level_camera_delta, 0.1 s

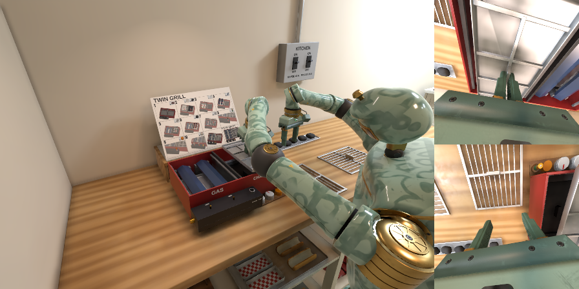R 310 428 914, 0 100 -1, -82 -1 -57, 63. L 117 437 858, -11 97 24, -89 1 -45, 5. Base. Camera 606, -2 43 90, 100 4 0

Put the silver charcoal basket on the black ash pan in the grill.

R500500500 L495506511501500501495 B500500500
